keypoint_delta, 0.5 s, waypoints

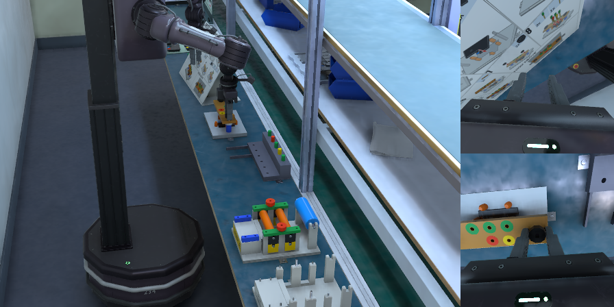R -8 1149 2423, 0 100 0, 20 0 -98, 28. L -152 1080 2837, 0 100 0, -48 0 -88, 37. Base. Camera 1238, 0 48 88, 100 0 0

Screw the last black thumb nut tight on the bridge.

R500498500497499516503499486 L500500501 B500500500
